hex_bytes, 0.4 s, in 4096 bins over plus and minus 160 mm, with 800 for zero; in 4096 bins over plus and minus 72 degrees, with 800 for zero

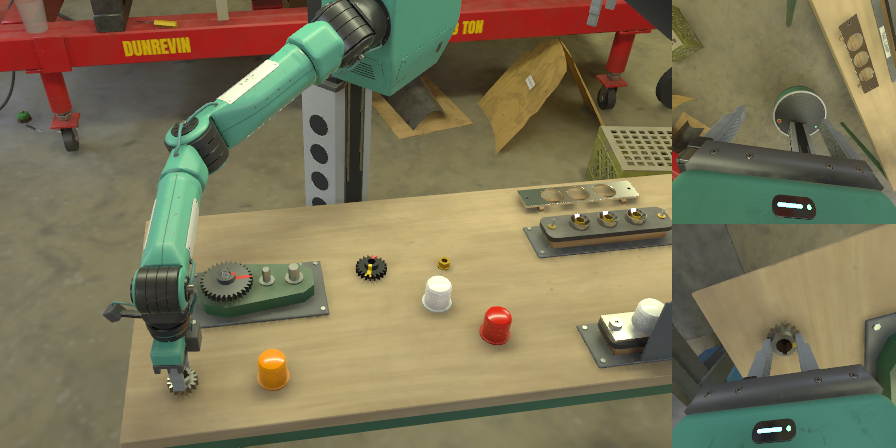R -271 938 709, -1 100 0, -3 0 100, 34. L 625 629 1515, 0 100 0, -60 0 -80, 110. Base. Camera 966, 0 65 76, 100 0 0

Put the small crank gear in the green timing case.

7FD8046B0800800800FFF8008047FF800800800000800800800
